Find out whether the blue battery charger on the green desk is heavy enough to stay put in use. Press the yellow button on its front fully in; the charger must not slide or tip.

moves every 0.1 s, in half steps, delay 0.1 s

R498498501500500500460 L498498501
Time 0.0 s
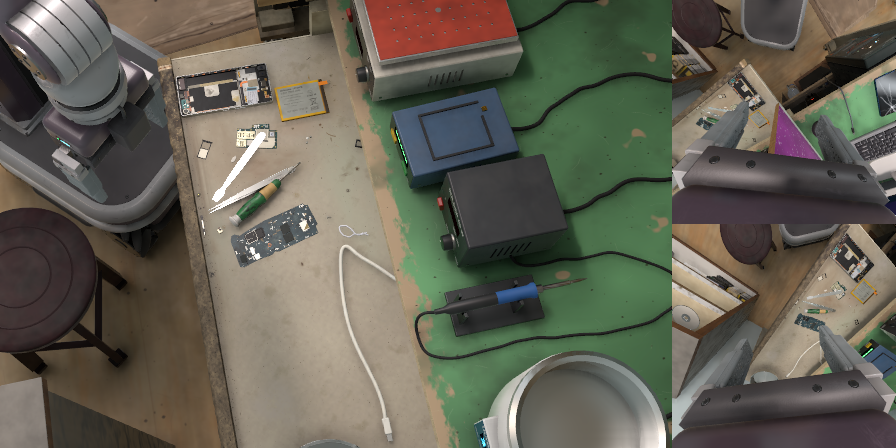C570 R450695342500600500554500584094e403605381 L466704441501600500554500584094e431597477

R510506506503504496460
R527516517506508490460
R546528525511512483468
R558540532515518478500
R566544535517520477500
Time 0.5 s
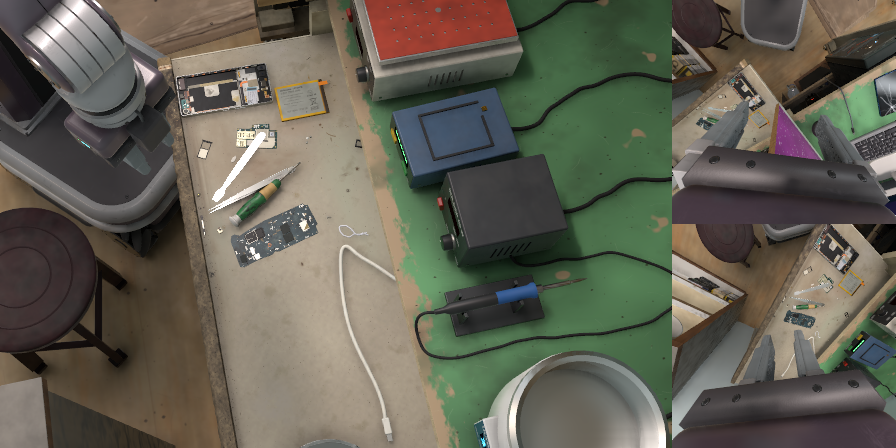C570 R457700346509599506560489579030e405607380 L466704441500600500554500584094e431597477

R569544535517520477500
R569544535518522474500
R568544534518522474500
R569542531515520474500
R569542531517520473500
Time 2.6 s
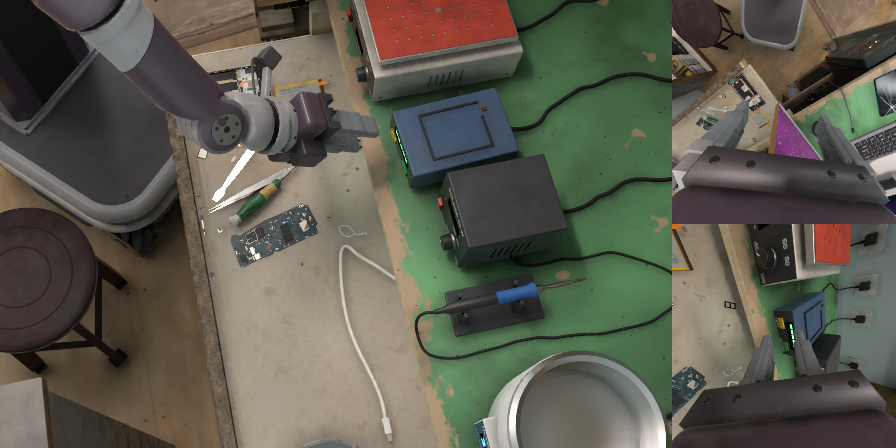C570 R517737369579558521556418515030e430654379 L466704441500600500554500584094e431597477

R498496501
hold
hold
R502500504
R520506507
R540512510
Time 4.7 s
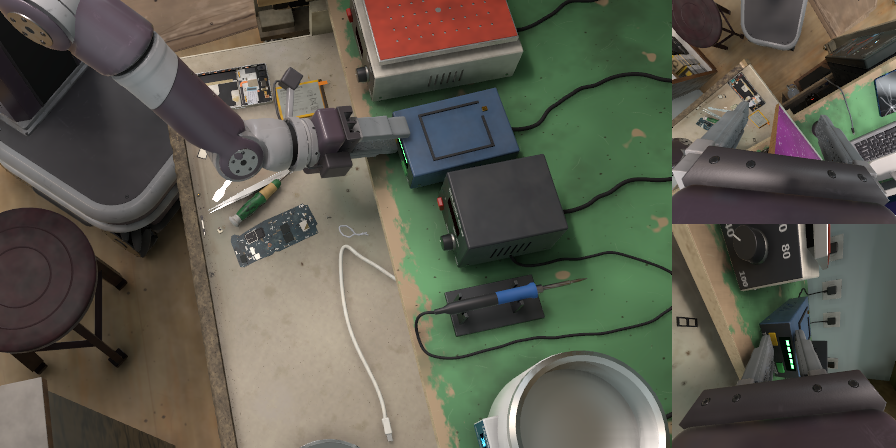C570 R530743372592530524529405508033e432679380 L466704441501600500554500584094e432597477

hold
R495498503497500515500
R488484499494500526500
R472468495494500523500
R453452489495500516540
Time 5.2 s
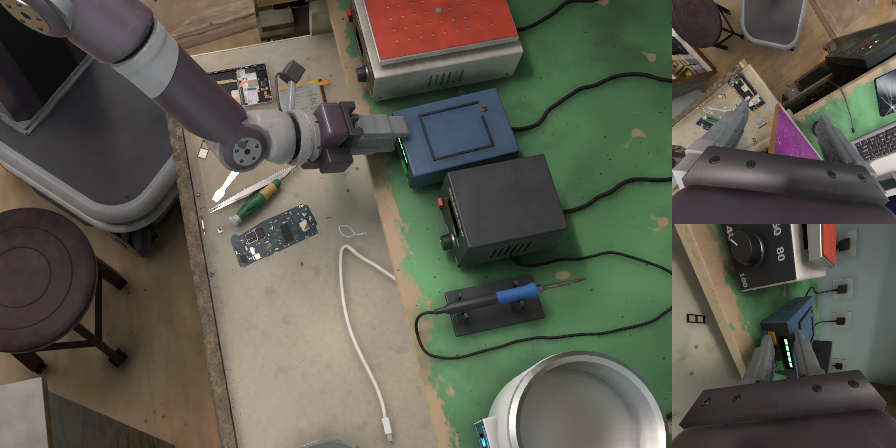C570 R528742372588542523540409511030e433672380 L466704441500600500554500584094e432597477

R432444484496500514540
R423440480496500514540
R426444481497498515524
R431450482497498515500
R446462488497498511500
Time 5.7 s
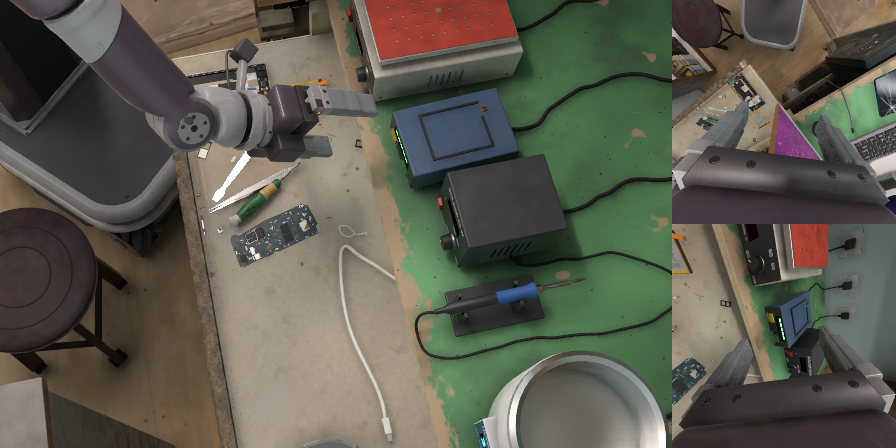C570 R510727367582554521552416514094e425647378 L466704441500600500554500584094e431597477

R463474490499500507500
R479486495500500504500
hold
hold
R498498501
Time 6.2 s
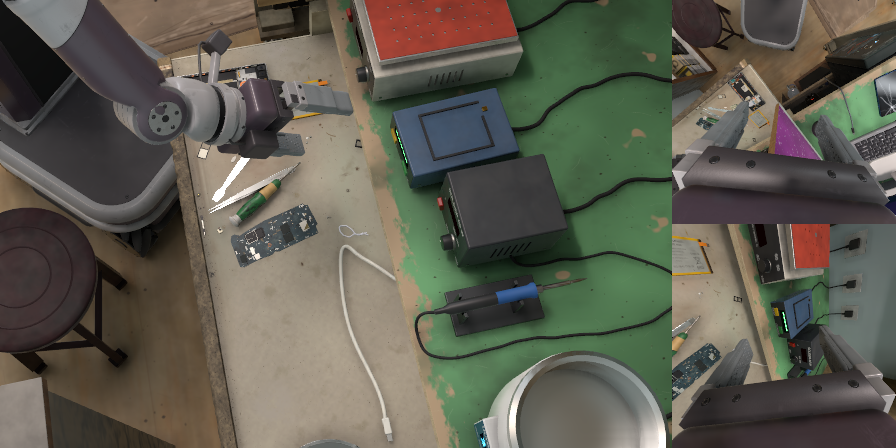C570 R504723365579558521556418514094e420638378 L466704441500600500554500584094e431597477

hold
hold
hold
hold
hold
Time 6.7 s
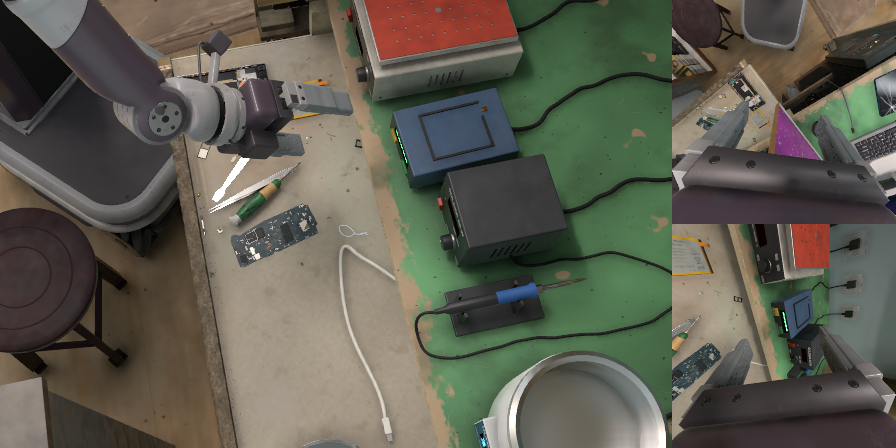C570 R504723365579558521556418514094e420638377 L466704441500600500554500584094e431597477

hold
hold
hold
hold
hold
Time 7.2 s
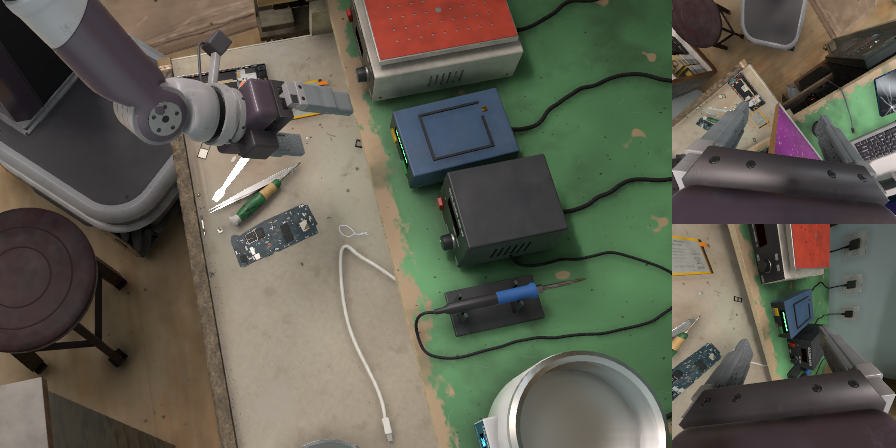C570 R504723365579558521556418514094e420638377 L466704441500600500554500584094e431597477

done
